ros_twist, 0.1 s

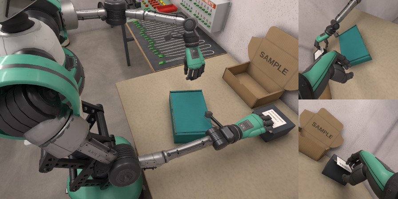R 703 -306 80, 74 -1 -67, 67 -1 74, 35, tips 15 22 125, 21 72 126, 4 72 125, -12 72 121, -27 75 110. L 548 5 140, 2 18 -98, 8 98 18, 15, tips 15 -31 125, 21 -62 125, 4 -61 126, -13 -62 122, -27 -64 109. Base. Camera 189 -517 693, 20 62 -76, 94 -34 -4

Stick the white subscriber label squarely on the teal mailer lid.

right_twist: {linear: {x: 0.014, y: -0.007, z: -0.005}, angular: {x: 0.00, y: 0.00, z: 0.00}}
right_gripper: {position: 0.035}
right_thumb: {thumb_x: 0.000, thumb_y: 0.000, thumb_z: 0.000}
right_index: {index_x: 0.000, index_y: 0.000, index_z: 0.000}
right_middle: {middle_x: 0.000, middle_y: 0.000, middle_z: 0.000}
right_ring: {ring_x: 0.000, ring_y: 0.000, ring_z: 0.000}
right_little: {little_x: 0.000, little_y: 0.000, little_z: 0.000}
left_twist: {linear: {x: 0.000, y: 0.000, z: 0.000}, angular: {x: 0.00, y: 0.00, z: 0.00}}
left_gripper: {position: 0.015}
left_thumb: {thumb_x: 0.000, thumb_y: 0.000, thumb_z: 0.000}
left_index: {index_x: 0.000, index_y: 0.000, index_z: 0.000}
left_middle: {middle_x: 0.000, middle_y: 0.000, middle_z: 0.000}
left_ring: {ring_x: 0.000, ring_y: 0.000, ring_z: 0.000}
left_little: {little_x: 0.000, little_y: 0.000, little_z: 0.000}
cmd_vel: {linear: {x: 0.000, y: 0.000}, angular: {z: 0.00}}
